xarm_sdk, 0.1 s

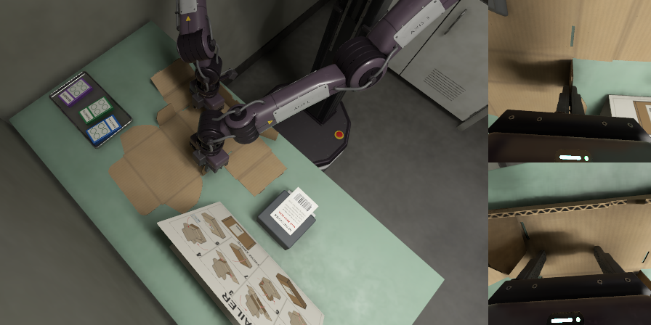R 505 -116 16, 19 -1 -98, 5 100 0, 90. L 627 33 49, 20 -2 -98, 5 100 -1, 2. Base. Camera 760 314 902, -24 -24 -94, -72 70 1
right.set_servo_cartesian([505.4, -116.0, 16.2, 180.0, 11.0, 177.3])
right.set_gripper_position(693)
left.set_servo_cartesian([627.1, 33.0, 49.3, -179.6, 11.8, 177.2])
left.set_gripper_position(15)
base.move(0.0, 0.0, 0.0)

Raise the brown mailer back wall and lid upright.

right.set_servo_cartesian([499.0, -115.4, -1.7, 179.8, 10.0, 177.2])
right.set_gripper_position(695)
left.set_servo_cartesian([625.9, 34.1, 49.3, -179.8, 12.9, 177.7])
left.set_gripper_position(0)
base.move(-0.1, -0.1, 0.0)
